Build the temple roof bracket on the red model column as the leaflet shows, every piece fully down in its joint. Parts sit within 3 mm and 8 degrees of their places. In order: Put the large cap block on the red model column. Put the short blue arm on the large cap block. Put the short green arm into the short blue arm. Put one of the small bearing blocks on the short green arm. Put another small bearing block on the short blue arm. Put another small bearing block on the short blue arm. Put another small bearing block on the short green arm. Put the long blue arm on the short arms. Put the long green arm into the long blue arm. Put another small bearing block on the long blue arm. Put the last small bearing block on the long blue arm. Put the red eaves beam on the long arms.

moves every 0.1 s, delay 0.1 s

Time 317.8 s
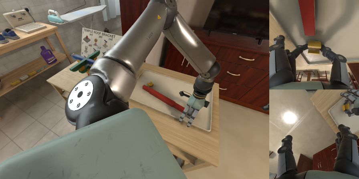C548 R622576283500600500457501590126t500425645i523574647m500574647r477574647e584498215 L583643328508598484573505568028t500524644i523415642m500478646r477419644e519523355 E565548

L498475500500499500500t500481493i500503501m500528488r500503501
L495472501500498500500i500503501
L491473503500497500500i500503501m500527489
L481478507500495500500i500503501
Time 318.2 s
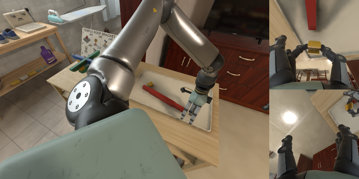C548 R622576283500600500457501590126t500425645i523574647m500574647r477574647e584498215 L582634328509598484572505569028t500524644i523419644m500478646r477422645e515518355 E565548

L471482512500492500500e466496513
L462483517500489501500e457499515
L456483519500487501500
L454483520500487500500
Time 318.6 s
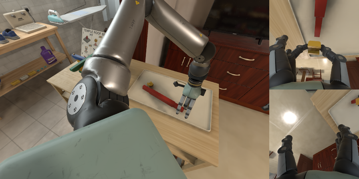C548 R622576283500600500457501590126t500425645i523574647m500574647r477574647e584498215 L568624335511598485562505579028t500524644i523422645m500478646r477423645e493515361 E565548

L453482520500487500500
L452481521501486501500
L453482521501486501500
L455483519500487501500e443536504
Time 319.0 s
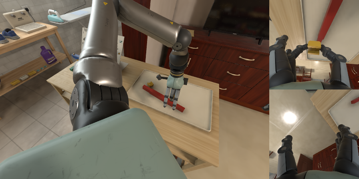C548 R622576283500600500457501590126t500425645i523574647m500574647r477574647e584498215 L548617344514598488544505590028t500524644i523422645m500478646r477423645e465522365 E565548

L457484518500488501500
L466488514500490501500e466542500
L480493508501494501500e484522499
L487494505501496502500e492503498
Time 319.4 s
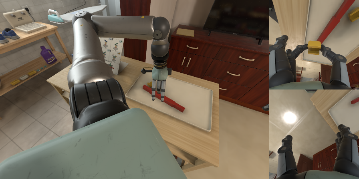C548 R622576283500600499457501590126t500425645i523574647m500574647r477574647e585498215 L533611351517598489530505595028t500524644i523422645m500478646r477423645e449542365 E565548

L488495504501497502500e491493496
L487495504501497501500e488489494
L486494504500497500500e487486492
L486495504500497500500e487486492
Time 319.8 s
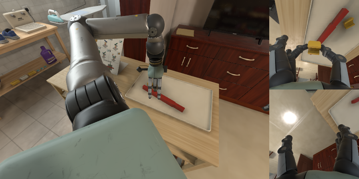C548 R622576283500600500457501590126t500425645i523574647m500574647r477574647e584498215 L528610354516598491525505597028t500524644i523422645m500478646r477423645e443537363 E565548

L487496504500497500500
L485494506500496500500
L472489511500492500500
L459484517500488500500e465458462
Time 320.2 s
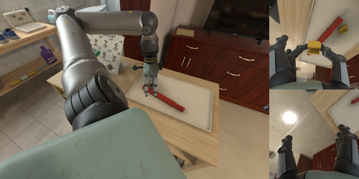C548 R622577283500600499457501590126t500425645i523574647m500574647r477574647e584498215 L521608357516598492519505598028t500524644i523422645m500478646r477423645e434527355 E565548

L452481520501486500500
L451480520501486500500
L452481520500486500500
L454483520500486500500
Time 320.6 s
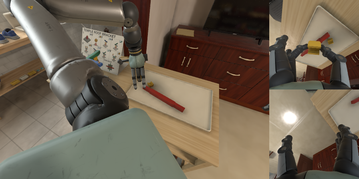C548 R622576283500600500457501590126t500425645i523574647m500574647r477574647e585498216 L502600366518598496498504600028t500524644i523422645m500478646r477423645e420514337 E565548

L453483521500486500500
L453482520500487500500
L453481519500487501500
L452481520500486501500
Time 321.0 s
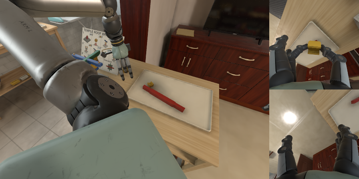C548 R622576283500600499457501590126t500425645i523574647m500574647r477574647e585498215 L481593376519598499478505597028t500524644i523422645m500478646r477423645e413509323 E565548

L453482520501486500500
L453484520501486500500
L453489520500487501500
L451494521500486501500
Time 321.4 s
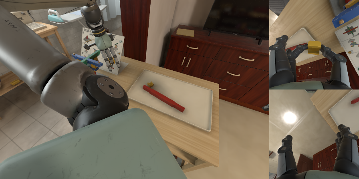C548 R623576283500600500457501590126t500425645i523574647m500574647r477574647e585498216 L461586386518598503458505591028t500524644i523422645m500478646r477423645e411506316 E565548

L450498521500485501500
L450499521501485501500
L451499520501486501500
L451499520501486501500
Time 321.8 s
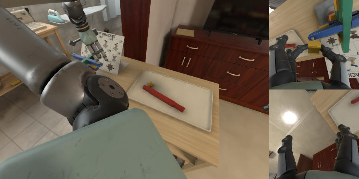C548 R623576283500600500457501590126t500425645i523574647m500574647r477574647e585498215 L439585396517598507439505579028t500524644i523422645m500478646r477423645e412506316 E565548

L452499521500486501500
L451499521500486500500
L452500521501485500500
L455500519501486501500
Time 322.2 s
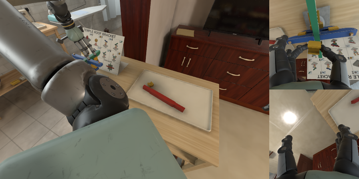C548 R623576283500600500457501590126t500425645i523574647m500574647r477574647e585498215 L418585406515598510423505564028t500524644i523422645m500478646r477423645e415507323 E565548

L460499516501488501500
L467499514501491501500
L473501511501492501500
L480504507500494501500
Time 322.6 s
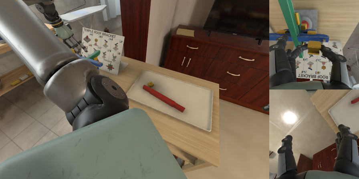C548 R623576283500600500457501590126t500425645i523574647m500574647r477574647e585498215 L403585413513598513415505552028t500524644i523422645m500478646r477423645e418509330 E565548

L488505504500496501500
L494505502
L497504500
L499502498
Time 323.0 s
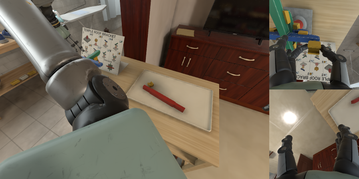C548 R623576283500600500457501590126t500425645i523574647m500574647r477574647e585498215 L397588416511598513411504546028t500524644i523422645m500478646r477423645e420513335 E565548

hold
hold
hold
L499500499
L499502499
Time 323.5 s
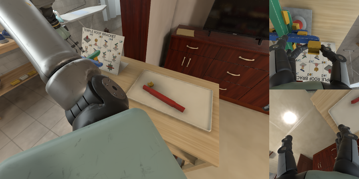C548 R623576283500600500457501590126t500425645i523574647m500574647r477574647e585498215 L397589415511598513411504546028t500524644i523422645m500478646r477423645e419513335 E565548

L500503499501499499500
L501503499
L500502499
L500503499
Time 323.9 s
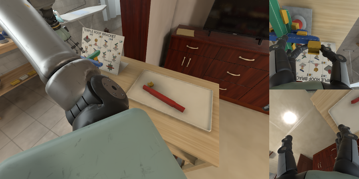C548 R623576283500600500457501590126t500425645i523574647m500574647r477574647e585498215 L397590416512598514411504545028t500524644i523422645m500478646r477423645e418514334 E565548

L500504499
L500503498
L500503498
L500503498
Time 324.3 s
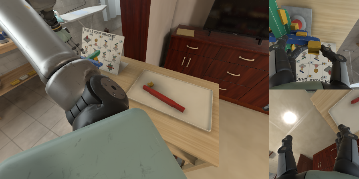C548 R623576283500600500457501590126t500425645i523574647m500574647r477574647e585498215 L397592416512598514411504545028t500524644i523422645m500478646r477423645e417515334 E565548

L500502498
Lm500526490
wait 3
Lt500487496m500519494
Lt500496499m500506499
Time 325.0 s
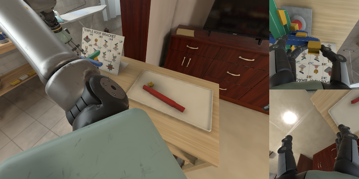C548 R623576283500600500457501590126t500425645i523574647m500574647r477574647e585498215 L397593416512598514411504545028t500524644i523422645m500478646r477423645e417515334 E565548

Lt500501500m500499500
hold
Lt500501500
Lm500499500
Lt500503500m500497500
Lt500507500i500491495m500493500r500490495
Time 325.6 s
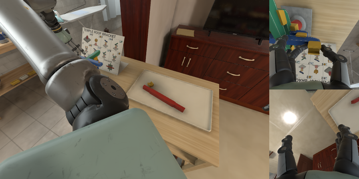C548 R623576283500600500457501590126t500425645i523574647m500574647r477574647e585498215 L397593416512598514411504545033t500526644i523422645m500476647r477423645e417515334 E565548

Lt500508500i500483491m500492500r500484491
Lt500505500i500485491m500492500r500483491
Lt500502500i500487492m500494500r500484490
Li500490492m500496500r500489492
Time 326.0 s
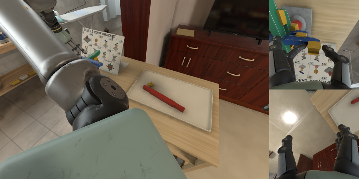C548 R623576283500600500457501590126t500425645i523574647m500574647r477574647e585498215 L397593416512598514411504545047t500533644i523406636m500468646r477405635e417515334 E565548

Lr500493494
Li500496496
Li500496496m500500501
Li500496496m500501500r500497498
L500498498
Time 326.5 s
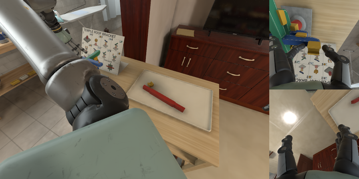C548 R623576283500600500457501590126t500425645i523574647m500574647r477574647e585498215 L397593416512598514411504545048t500532644i523402633m500467647r477399631e417515334 E565548

L500495498m500502500
L500490499r500499499
L500481499i500496496m500502500
L502475498500501500500t500499500
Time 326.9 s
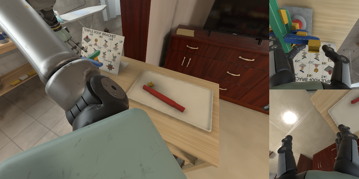C548 R623576283500600499457501590126t500425645i523574647m500574647r477574647e585498215 L397589416512598514411504545046t500532644i523402633m500468647r477397629e419513334 E565548

L507476497500504500500m500502500
L513481496499507500500t500493499i500497497m500511498r500503503
L523489494499511500500t500499500i500495496m500501500r500500501
L533493493499516500500t500496500i500496496m500506499
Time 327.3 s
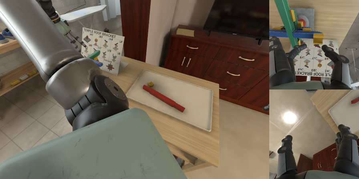C548 R623576283500600500457501590126t500425645i523574647m500574647r477574647e585498215 L401581415512598512415504552039t500530644i523402634m500474646r477398630e422508334 E565548

L542495491498521500500t500501501m500497501r500499499
L548495490497524500500i500496496
L553496489497526500500i500498498
L554496489498527500500
